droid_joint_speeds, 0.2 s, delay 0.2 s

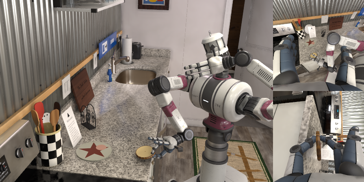R joints 110 -11 36 121 -156 -103 155, 532 -22 955, 98 -1 -19, 19 2 98, 5, tips 0 -13 144, 23 89 140, 0 9 146, -23 88 140. L joints 138 61 101 120 124 50 -81, 403 82 1424, 44 -83 -35, -89 -44 -7, 126, tips 0 76 145, 23 -74 147, 0 -74 147, -23 -74 147. Torso joints 219. Camera 1446 1021 1819, -56 -75 -35, -80 59 3

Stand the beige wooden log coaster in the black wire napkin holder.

[0.79, 0.75, 0.29, 0.05, 1.22, 0.99, -1.29, 1.00, 0.000, 0.000, 0.000, 0.000, 0.000, 0.000, 0.000, 0.000, 0.000, 0.000, 0.000, 0.000, 0.00, 0.00, 0.00, -0.01, 0.01, 0.01, -0.01, 0.00, 0.000, 0.000, 0.000, 0.000, 0.000, 0.000, 0.000, 0.000, 0.000, 0.000, 0.000, 0.000, -0.002]
